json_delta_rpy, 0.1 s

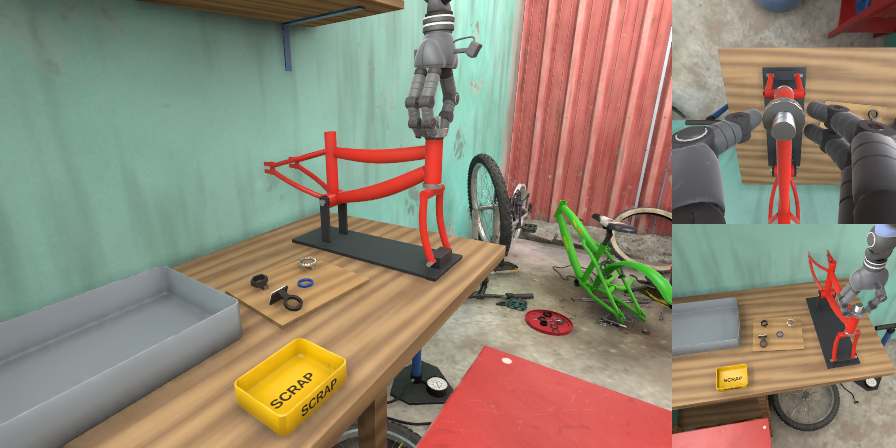R 686 -177 1102, 0 0 -100, 38 93 0, 53, tips 0 -38 176, 15 36 178, -15 37 178. Base. Camera 587 673 1169, 35 -88 -32, -93 -35 -4

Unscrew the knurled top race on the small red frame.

{"arm": {"rotation": {"roll": 0.0, "pitch": 0.1, "yaw": -10.0}, "grip": 0.33, "thumb": {"thumb_x": 0.0, "thumb_y": 1.6, "thumb_z": 0.3}, "index": {"index_x": 0.0, "index_y": -1.4, "index_z": 0.2}, "middle": {"middle_x": 0.0, "middle_y": -1.7, "middle_z": -0.2}}}
